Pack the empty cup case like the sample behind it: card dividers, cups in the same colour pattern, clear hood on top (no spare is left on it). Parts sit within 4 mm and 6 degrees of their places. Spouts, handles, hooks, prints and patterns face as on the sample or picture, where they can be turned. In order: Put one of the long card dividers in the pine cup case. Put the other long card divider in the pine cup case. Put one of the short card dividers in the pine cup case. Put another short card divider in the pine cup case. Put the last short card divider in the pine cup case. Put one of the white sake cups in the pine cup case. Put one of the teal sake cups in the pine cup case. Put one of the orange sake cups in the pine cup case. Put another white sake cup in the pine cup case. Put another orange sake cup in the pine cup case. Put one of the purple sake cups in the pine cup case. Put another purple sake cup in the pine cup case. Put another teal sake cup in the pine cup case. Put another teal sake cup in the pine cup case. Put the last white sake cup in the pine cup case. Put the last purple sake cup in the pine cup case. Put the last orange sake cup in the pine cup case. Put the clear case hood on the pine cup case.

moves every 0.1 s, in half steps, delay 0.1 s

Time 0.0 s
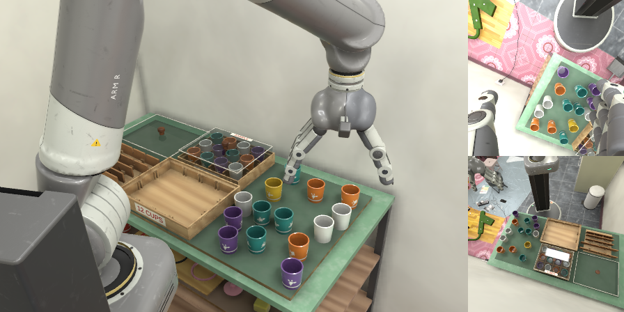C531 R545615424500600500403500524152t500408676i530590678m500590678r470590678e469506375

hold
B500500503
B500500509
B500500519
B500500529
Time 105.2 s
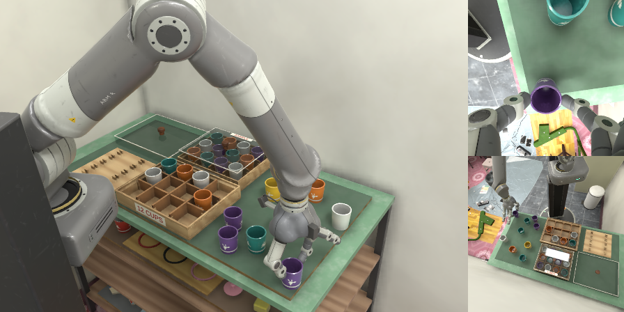C531 R526685434500600501577499564047t500464676i530626655m500534678r470626655e473534410

R468422556500510500500
R453430587500514500500
R442452606500516500500
R439478614500518502500e473478564
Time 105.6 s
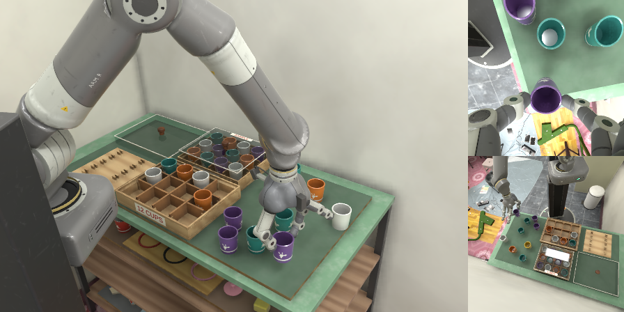C531 R518671448501600501582499558047t500464676i530626655m500534678r470626655e463523420

R437494616500520502500e485490565
R437500614500520500500e487494567
R437500614500518500500
R437500616500518500500
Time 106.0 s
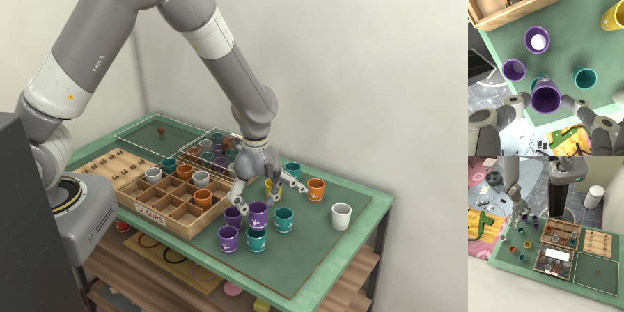C531 R504669474501600500589499545047t500464676i530626655m500534678r470626655e459521436

R439500614500518500500
R439498614502518500500
R437500614502518500500
R440512608502516500500
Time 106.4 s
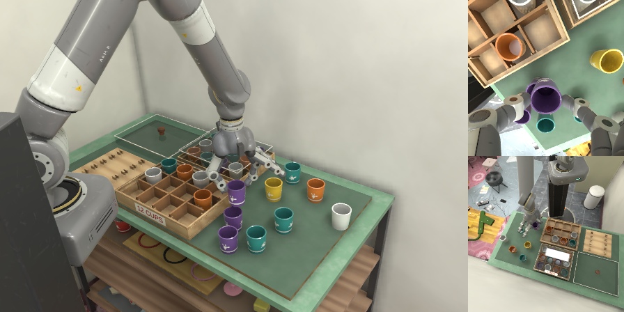C531 R492669497501600500594499533047t500464676i530626655m500534678r470626655e455522448

R446522598502516500500e495526566
R463524569502512502500e500524548
R479518537e502518528
R491508513502502500500e501508510
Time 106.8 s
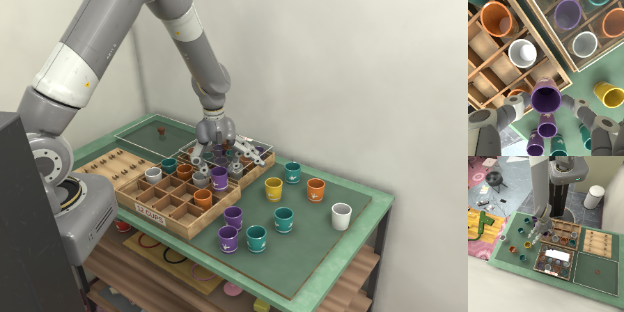C531 R480674519500600500598500521047t500464676i530626655m500534678r470626655e453527464

R498502502e500502502
hold
hold
R500514500
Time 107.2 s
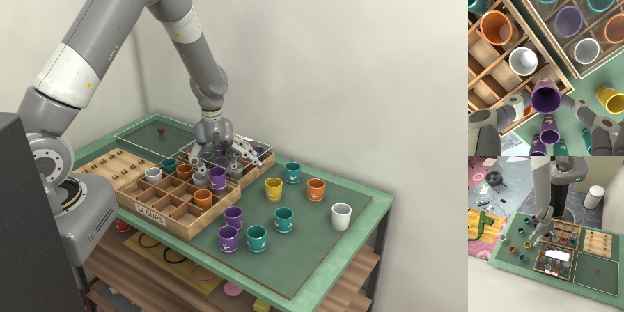C531 R479675519501600500598499521047t500464676i530626655m500534678r470626655e453527464

R500530500
R500536500
R500534500
R500526500500500498500
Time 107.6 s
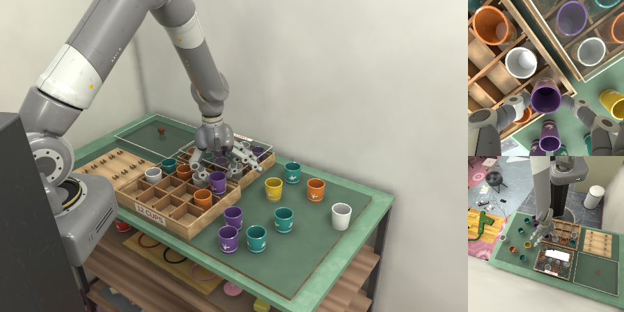C531 R479680519500600500598500521047t500464676i530626655m500534678r470626655e455530467

R500518500
R500510500
R500506498
R500502498
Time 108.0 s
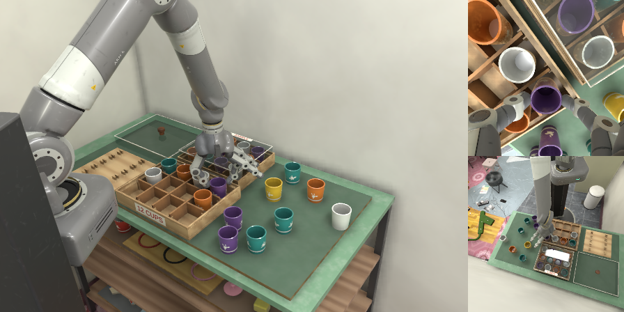C531 R479685519501600500598499521047t500464676i530626655m500534678r470626655e456533469

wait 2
Rt500499500m500499500
R500500500t500499500m500499500
Rt500499500m500501500
R500498500t500498500m500502500
R500488500t500497500m500504500e503496490
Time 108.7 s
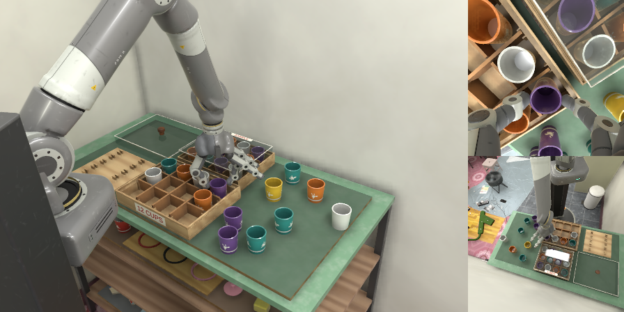C531 R479685519501600500598499521050t500462676i530626655m500535678r470626655e456533469

R500476498t500492500m500508500
R505468486500502500500t500494500i500499501r500499501
R510466469500504500500m500504500
R523478430498508502500
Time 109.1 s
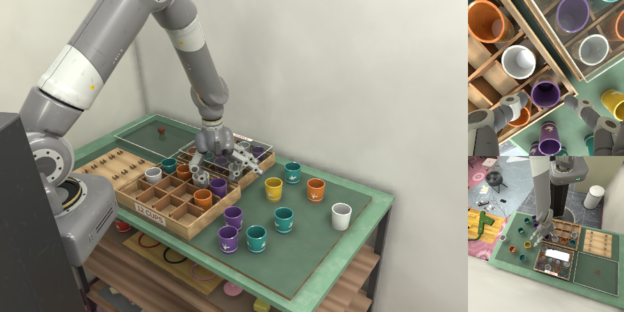C531 R480680517501600501598498520063t500456676i530626656m500542678r470626656e455529464

R536494396500514502500i500499501r500499501
R541504383500516500500
R537508388500514500500
R526510422500510500500
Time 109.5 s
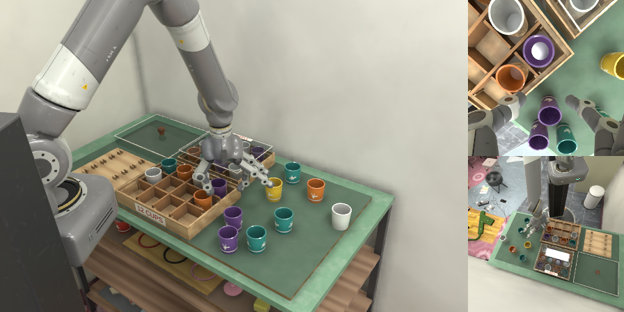C531 R488678495501600500600499510064t500455676i530625657m500543678r470625657e457524452

R515512457
R507508485498502500500
hold
hold
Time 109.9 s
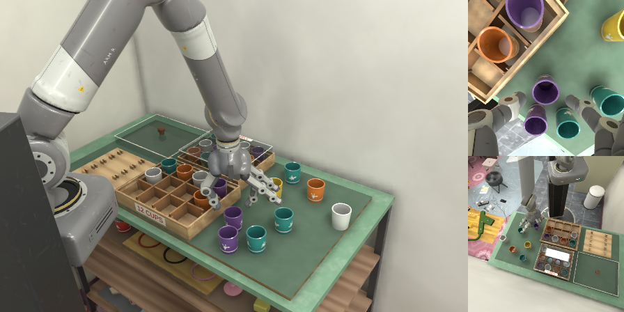C531 R491680486501600500600499506064t500455676i530625657m500543678r470625657e459525449

hold
R500516500
R500530500
R500532500
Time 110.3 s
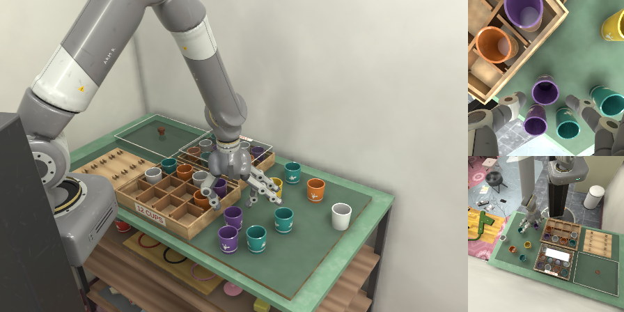C531 R490683486501600500600499506064t500455676i530625657m500543678r470625657e460527451

R500526500e517518507
R498514498
hold
hold
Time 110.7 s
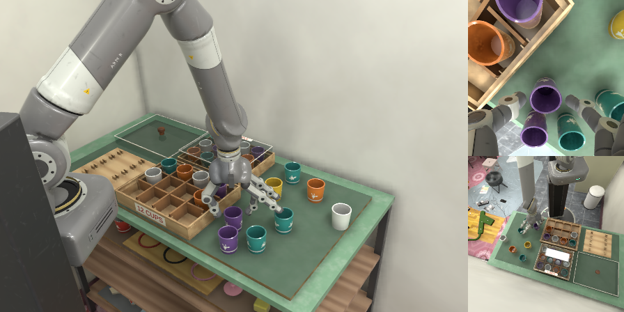C531 R491687486501600500600499506064t500455676i530625657m500543678r470625657e463529452

hold
Rt500508500i500501499m500490500r500501499
R500500500
hold
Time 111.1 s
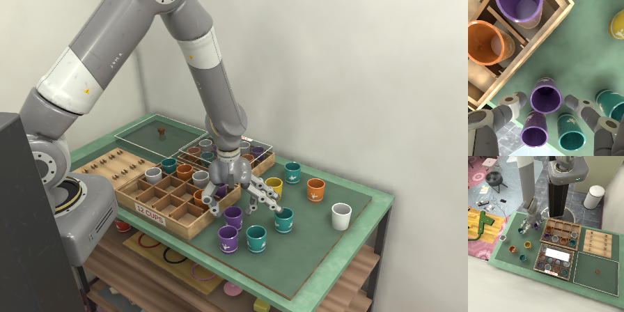C531 R490687486501600500600499506053t500460676i530625656m500536679r470625656e463529452

Rr500501499
Rt500503500m500496499
Rt500504500m500494499
Rt500506499m500492498
Rt500506499m500490498
Rt500507499m500489498
Rt500507498m500488497
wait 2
R500488500
R498470502
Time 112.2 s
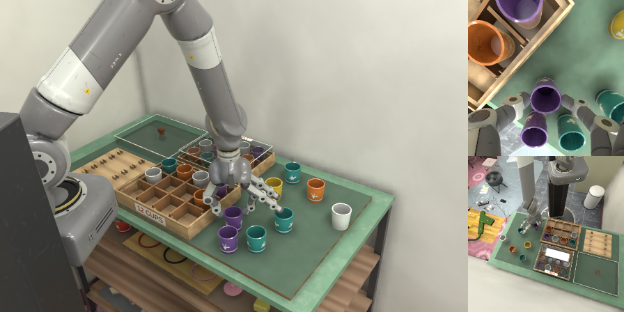C531 R490687486501600500600499506047t500463676i530626656m500533678r470626655e462529452

R487440511
R470418524500498500500
R440424548500494500500
R414444570500492502500
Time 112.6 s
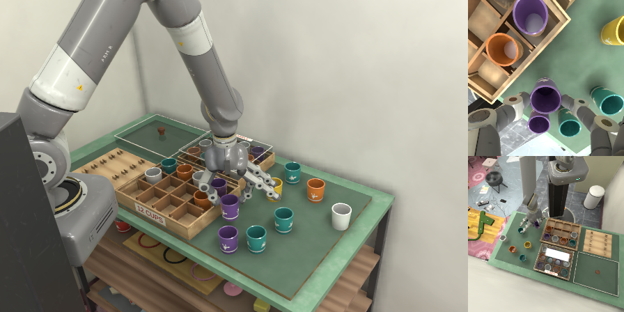C531 R487675489501600500600499507047t500463676i530626656m500533678r470626655e455521448

R401470583498492502500
R397490584498492500500e463496543
R397500584500490500500e468504546
R397506582502490502500e470508552
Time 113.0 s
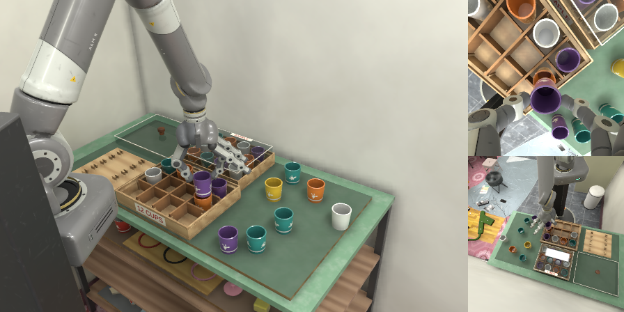C531 R464667508502600499599498514047t500463676i530626656m500533678r470626655e441517458

R400520581502492502500e475518562
R410532573500494500500e479526567
R438530551500494500500e486524551
R466520527
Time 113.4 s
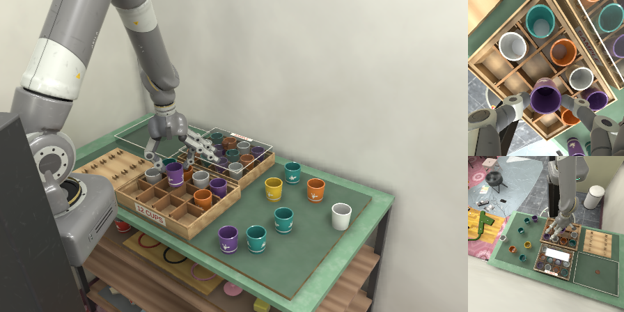C531 R445672524501600499598499519047t500463676i530626656m500533678r470626655e436521469

R487510507
hold
R502500500
hold
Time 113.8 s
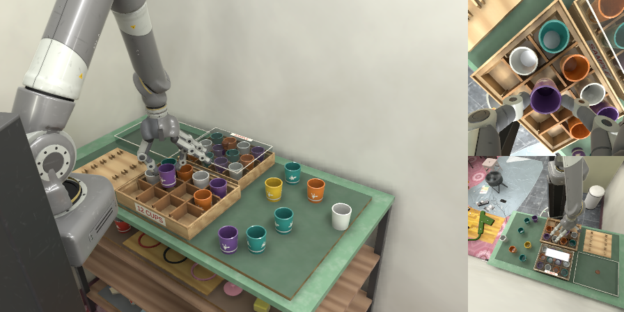C531 R440675527501600500598499521047t500463676i530626656m500533678r470626655e435523473

hold
hold
R500514500
R500530500
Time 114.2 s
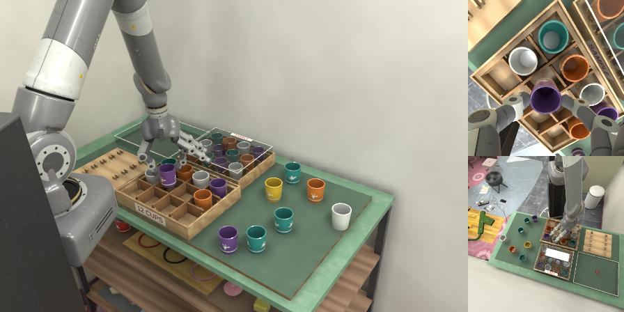C531 R440675527501600500598499521047t500463676i530626656m500533678r470626655e436523474

R500536502
R500532502
R500526500
R500518500
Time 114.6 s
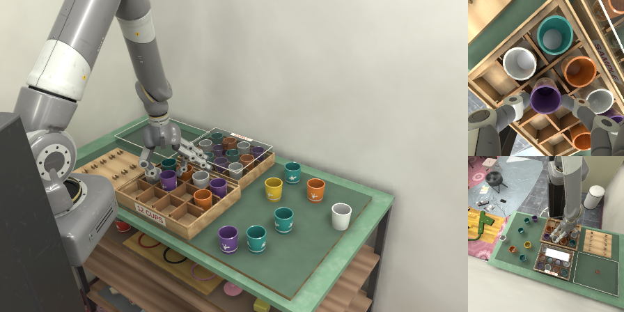C531 R440683527501600500598499520047t500463676i530626656m500533678r470626655e437528479

R500510500
R500506498
hold
R500500500
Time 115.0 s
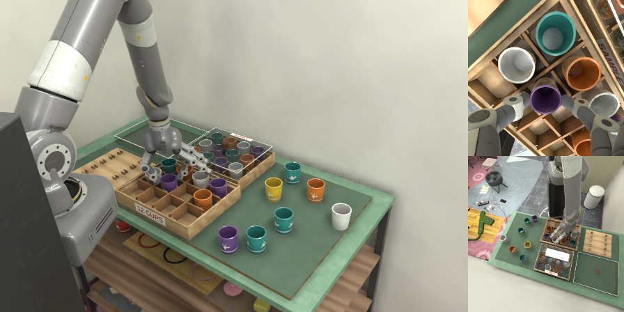C531 R440685527501600500598499521047t500463676i530626656m500533678r470626655e437529480

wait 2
Rt500501500m500499500
Rt500501500
Rt500499500m500501500
R500498500t500498500m500501500
R500488500t500497500m500503500
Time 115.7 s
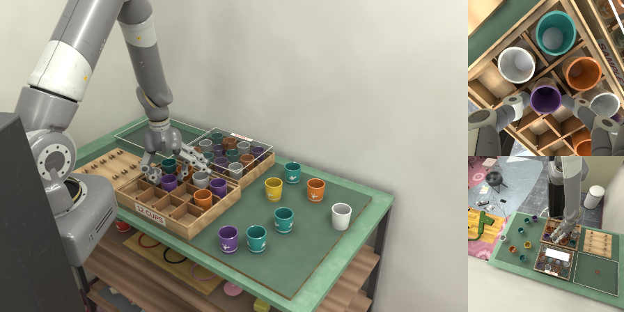C531 R440685527501600500598499521049t500462676i530626656m500535679r470626655e437529480

R500476498t500496500m500504500
R500468498t500494500m500507500r500499501
R504468498i500499501
R521480490
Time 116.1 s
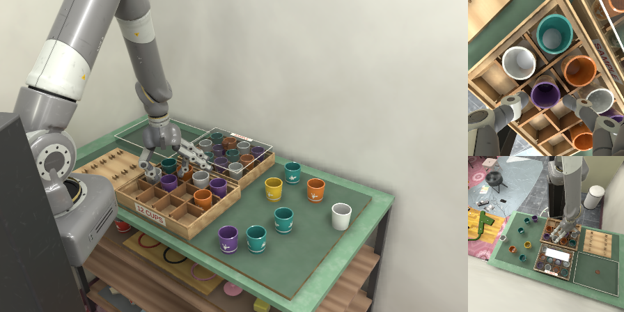C531 R440680527501600500598499521057t500458676i530626656m500539679r470626655e436526477

R546492477r500499501
R577500460
R604500446
R615500441e564504447
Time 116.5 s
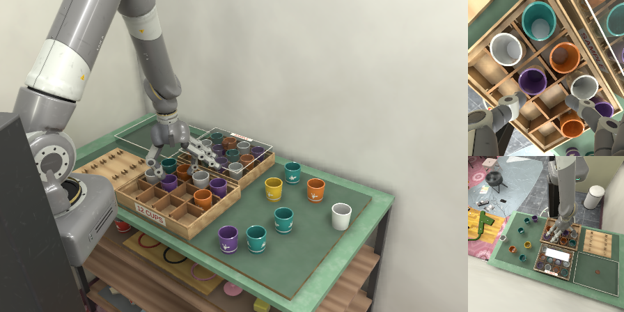C531 R453678521501600500598499521064t500455676i530625657m500542678r470625657e443524469

R617500439500502500500
R617500439
R617500441
R617500441
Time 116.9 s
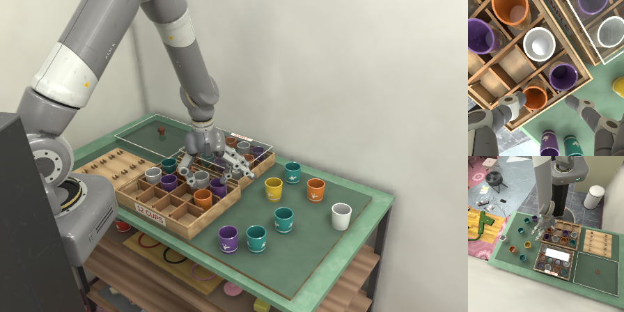C531 R479678507501600500598499520064t500455676i530625657m500542678r470625657e457526457

R617500439500502500500
R617500439e550522448
R617500441e548526449
R613504442e545530457
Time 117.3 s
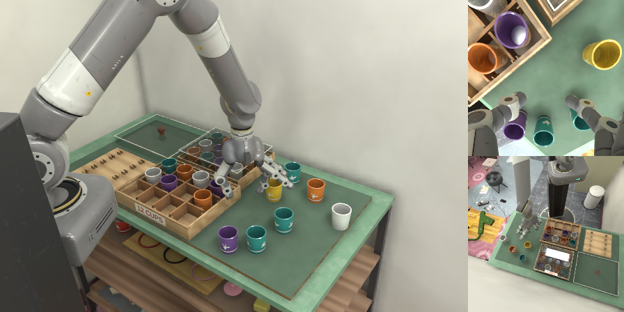C531 R502678495500600500598500519064t500455676i530625657m500543678r470625657e465530448

R600508449500502498500e541532465
R569510465
R538510481
R515506493
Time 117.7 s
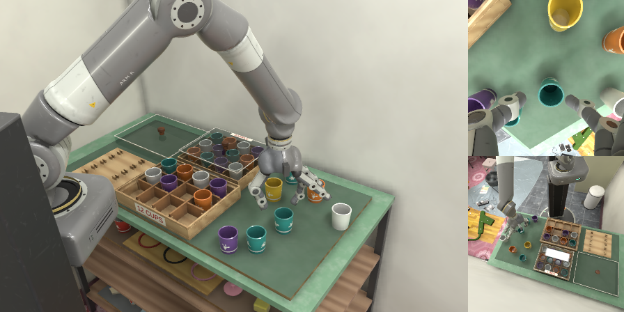C531 R524679484500600500598500518064t500455676i530625657m500543678r470625657e474536440

hold
R500500500
hold
R500502500
R500516500
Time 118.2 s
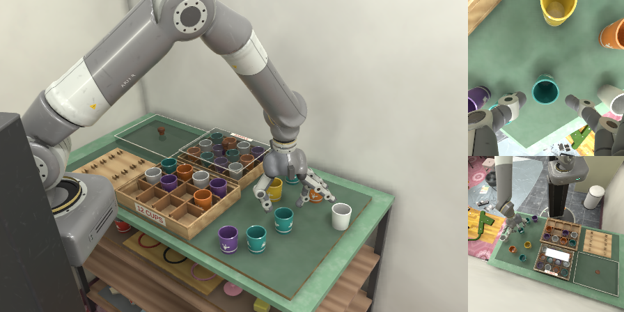C531 R526680483501600500598499518064t500455676i530625657m500543678r470625657e475537440

R498530500
R498532500
R500524500
R500514500
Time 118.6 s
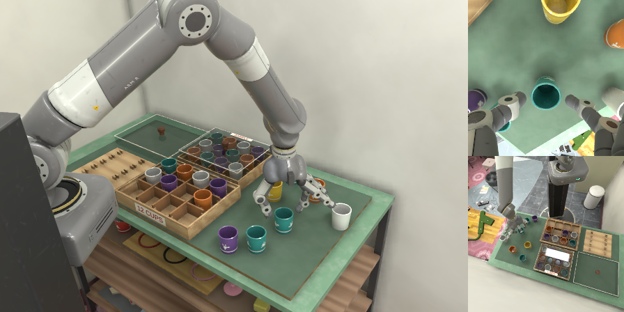C531 R526686483501600500598499518064t500455676i530625657m500543678r470625657e478541441

hold
hold
hold
Rt500508500i500501499m500490500r500501499
hold
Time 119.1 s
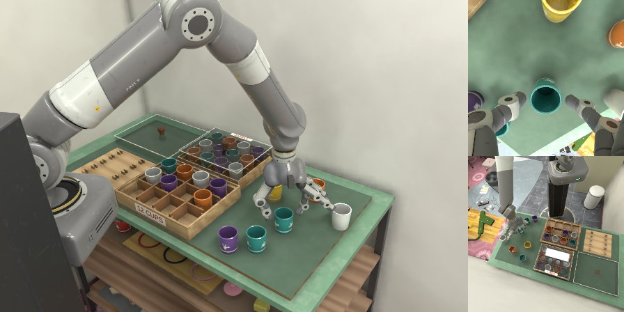C531 R526687483501600500598499518064t500455676i530625657m500542678r470625657e478542441

hold
Rr500501499
Rt500503500m500496499
Rt500504500m500495499
Rt500506500m500493498
Rt500506499m500492497
Rt500507498m500491497
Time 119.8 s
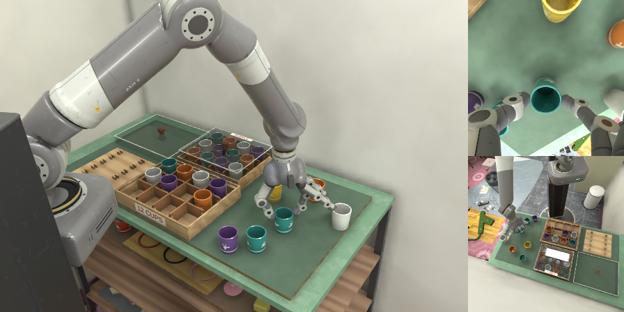C531 R526687483501600500598499518048t500463676i530626656m500534678r470626655e478542441

Rm500490498
hold
hold
R498486502
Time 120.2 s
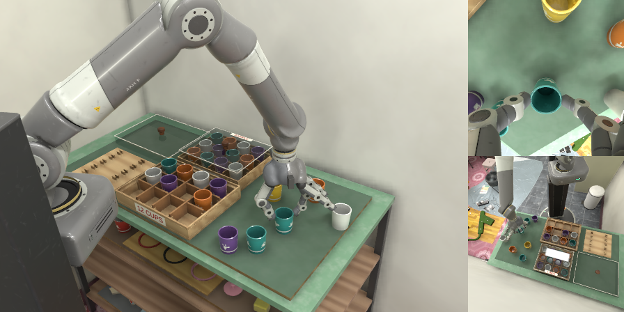C531 R526687483501600500598499518047t500464676i530626656m500534678r470626655e478542441

R494470504500504500500
R471442514500520500500
R442420528500538500500
R411422541500556500500
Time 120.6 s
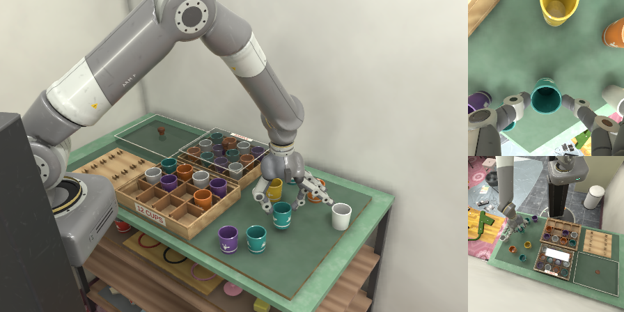C531 R521678485501600500600499507047t500464676i530626656m500534678r470626655e469532443

R390442550500570502500e419440536
R383470555498574502500e427456543
R386492553498576502500
R384500553500576502500
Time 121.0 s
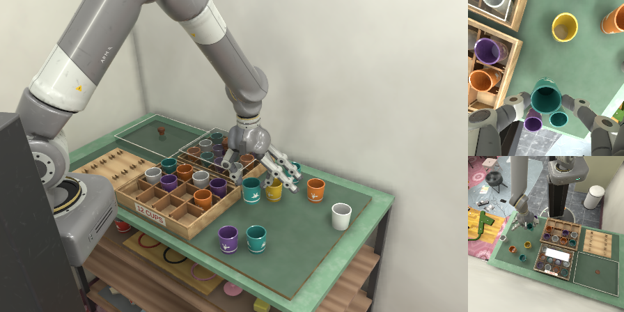C531 R497667496501600499590499456047t500464676i530626656m500534678r470626655e452521452

R386498553500574500500
R386498553500574500500
R386500553500574500500
R396502550500568500500e441492536
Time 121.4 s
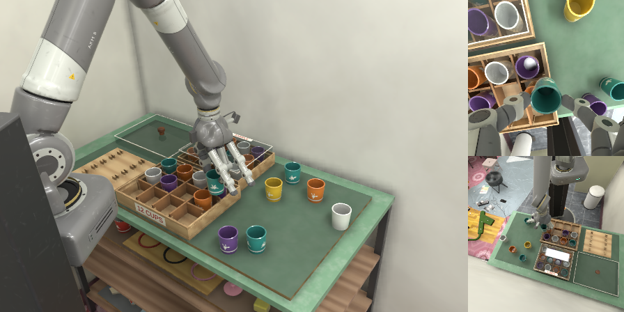C531 R472667508501600499550499413047t500464676i530626656m500534678r470626655e436517464

R408502543500560502500
R438512527500542502500
R469528514500520500500
R492534503
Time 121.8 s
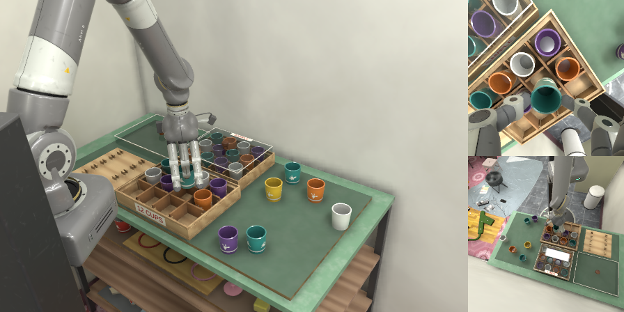C531 R455669516500600499515499401047t500464676i530626656m500534678r470626655e429517469

R500526500
R500514500
R500504500
hold
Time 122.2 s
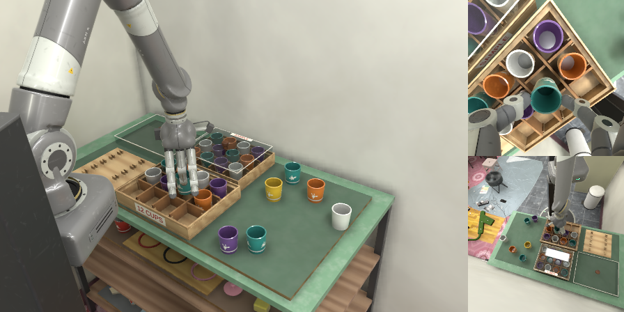C531 R454675516500600499512499401047t500464676i530626656m500534678r470626655e430520473

hold
R500514500
R498530500
R498536500
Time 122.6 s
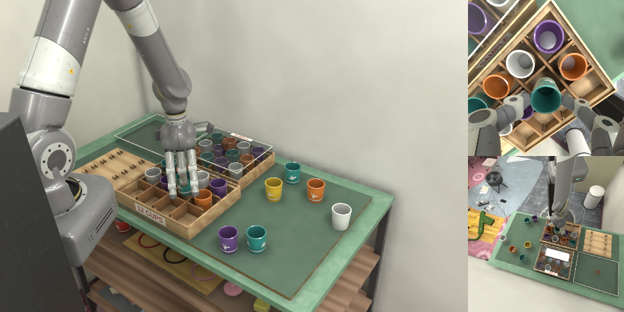C531 R454677516500600499513499401047t500464676i530626656m500534678r470626655e431522475

R500534500
R500526498
R500518500502500500500
R500510500
